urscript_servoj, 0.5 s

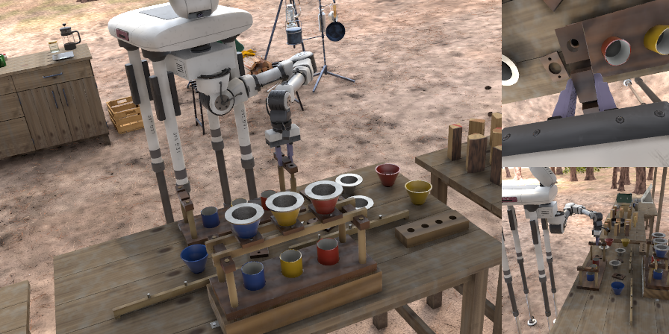R joints -83 98 84 138 -100 -88 -43, 552 72 185, -1 0 -100, -21 -98 0, 27. Torso joints 660. Base. Camera 1960 -832 1010, -79 43 -45, 53 84 -12
servoj([-1.4428, 1.7154, 1.4654, 2.4071, -1.7494, -1.5374, -0.7521])
rq_move(192)
set_torso([0.660])
set_base([0.000, 0.000, 0.0000])

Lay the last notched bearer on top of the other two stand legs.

servoj([-1.4395, 1.7012, 1.4983, 2.4121, -1.7150, -1.5257, -0.7575])
rq_move(213)
